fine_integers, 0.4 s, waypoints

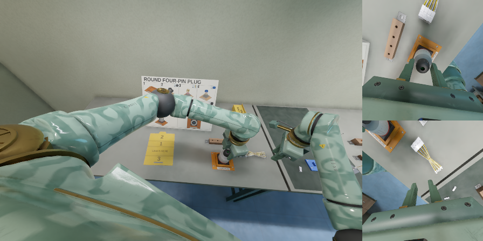R 499 -217 130, 0 1 -100, 99 -11 0, 28. L 433 -38 94, 0 0 -100, -79 -61 0, 42. Base. Head 28 50. Camera 117 36 621, 56 30 -77, 47 -88 0
49887,-21661,12977,-23394,-20917,-64,2836,43270,-3817,9356,28175,-13851,-68,4211,0,0,0,4944,8791

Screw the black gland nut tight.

49880,-21650,12983,-23521,-20828,-56,2936,43199,-3862,9333,31399,42,-76,4211,-58,30,-5,4941,8793
